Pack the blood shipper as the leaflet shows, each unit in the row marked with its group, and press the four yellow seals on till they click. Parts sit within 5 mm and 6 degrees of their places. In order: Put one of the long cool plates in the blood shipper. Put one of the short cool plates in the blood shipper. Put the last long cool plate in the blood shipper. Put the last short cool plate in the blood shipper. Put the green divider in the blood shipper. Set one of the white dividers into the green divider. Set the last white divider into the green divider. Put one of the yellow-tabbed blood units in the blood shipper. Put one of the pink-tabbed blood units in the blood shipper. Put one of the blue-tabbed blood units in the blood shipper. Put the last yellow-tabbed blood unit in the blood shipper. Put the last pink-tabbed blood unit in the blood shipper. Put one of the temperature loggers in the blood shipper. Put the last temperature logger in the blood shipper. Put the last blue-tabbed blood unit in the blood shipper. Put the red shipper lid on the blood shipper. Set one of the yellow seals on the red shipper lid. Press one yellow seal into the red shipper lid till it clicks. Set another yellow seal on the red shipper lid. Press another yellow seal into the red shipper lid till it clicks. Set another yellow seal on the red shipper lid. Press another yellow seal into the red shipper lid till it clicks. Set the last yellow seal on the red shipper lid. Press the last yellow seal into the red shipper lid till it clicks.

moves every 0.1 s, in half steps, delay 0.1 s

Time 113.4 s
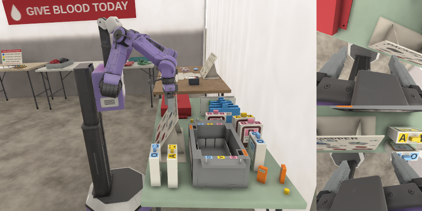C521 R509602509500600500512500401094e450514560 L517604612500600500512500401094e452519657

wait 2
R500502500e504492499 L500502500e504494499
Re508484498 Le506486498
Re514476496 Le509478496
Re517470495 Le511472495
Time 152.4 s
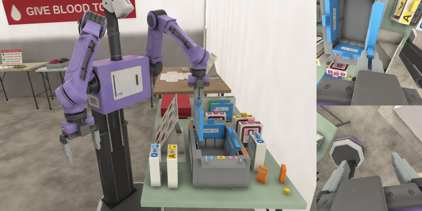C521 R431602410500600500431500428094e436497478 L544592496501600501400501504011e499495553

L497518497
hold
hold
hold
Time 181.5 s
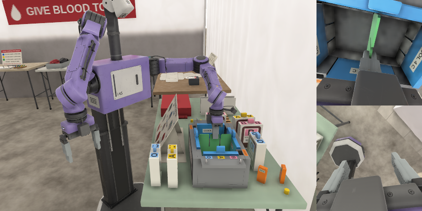C521 R431602411500600500431500428094e436497478 L566642493500600500508500600003e560561572

L500524500
hold
hold
L500502500500500500523
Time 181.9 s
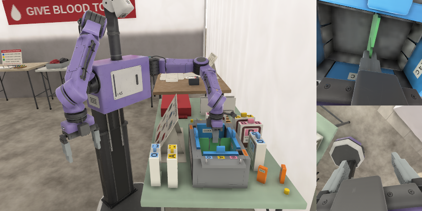C521 R431602411500600500431500428094e436497478 L566645493500600500508500600003e560562572

hold
hold
hold
L500494500
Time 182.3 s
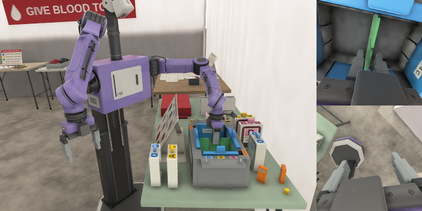C521 R431602411500600500431500428094e436497478 L566645493500600500508500600026e560562571

L500472500
L500446500e501480510
L501424502e501472516
L500416508e501468523
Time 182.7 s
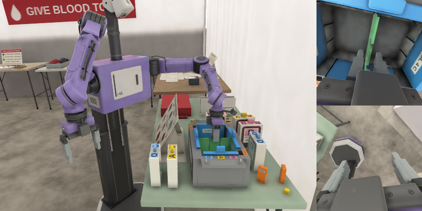C521 R431602411500600500431500428094e436497478 L566639492500600500508500600026e560560572

L505422530
L511434555
L521454586
L528472609
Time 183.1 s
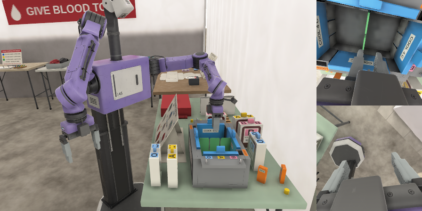C521 R430602410500600500431500428094e436497478 L567626500501600500508500600026e560554583

L531488625e485510620
L531498633
L532504635
L532506635
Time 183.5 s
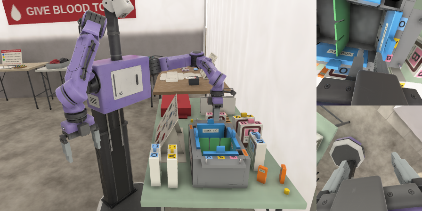C521 R431602411500600500431500428094e436497478 L572624519500600499508501600026e558555598

L532508635
L530510635
L532510635
L532510637
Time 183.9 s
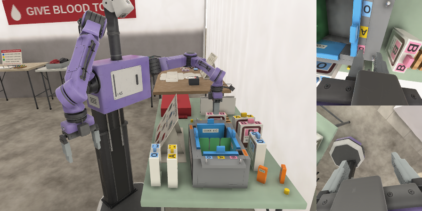C521 R431602411500600500431500428094e436497478 L579625545500600499508501600026e548560623

L532510635
L532510635502498499500
L532510635
L532508635
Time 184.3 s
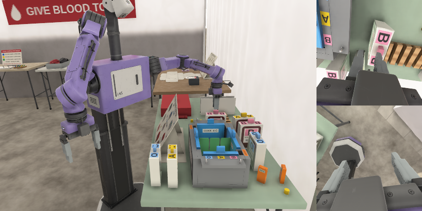C521 R431602411500600500431500428094e436497478 L584627568500600499507501600026e535565636

L532508635
L532508635
L532510635
L532508635
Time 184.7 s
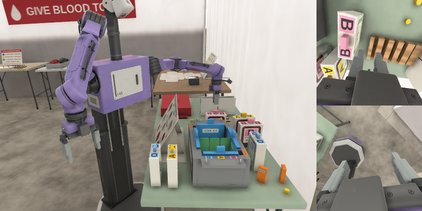C521 R431602411500600500431500428094e436497478 L589628588500600499507501600026e527568642

L531508633
L531508633
L531508633
L531508633
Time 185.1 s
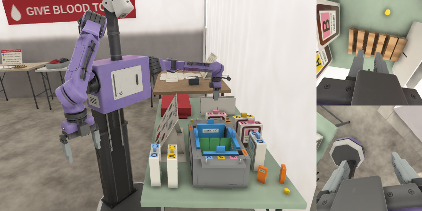C521 R431602411500600500431500428094e436497478 L595630614500600500507500600026e518571646

L531508633
L531510631500498500500
L529514625
L528518615
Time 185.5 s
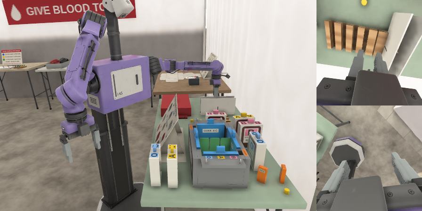C521 R431602411500600500431500428094e436497478 L600631634500600499506501600026e517572647

L522526591502500499500
L516532564
L511524534
hold
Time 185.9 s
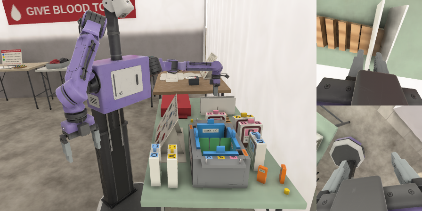C521 R431602411500600500431500428094e436497478 L604636649500600499506501600026e520573645

hold
L500500500
hold
L500506500
L502526499
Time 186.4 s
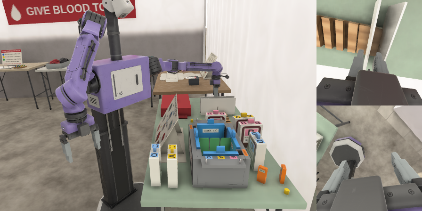C521 R431602411500600500431500428094e436497478 L604637650500600500506500600026e521573645

L502548499502500499500
L502558499
L502552499
L500534500
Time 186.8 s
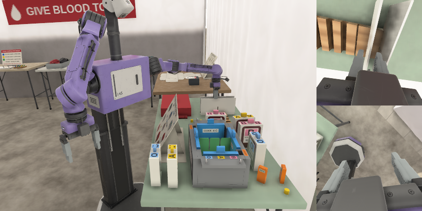C521 R431602411500600500431500428094e436497478 L604644650500600501506499600026e522573644

L500518500
hold
hold
hold
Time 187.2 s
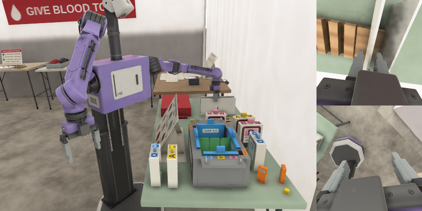C521 R431602411500600500431500428094e436497478 L605648650500600501506499600026e523574643

L500500500500500500474
hold
hold
hold
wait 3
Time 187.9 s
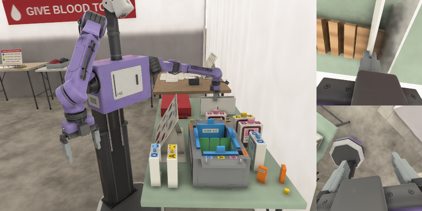C521 R431602411500600500431500428094e436497478 L605648650500600501506499600003e523574643

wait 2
L500488500
L500472500
L500446500
L497424499
L497398499e486492509
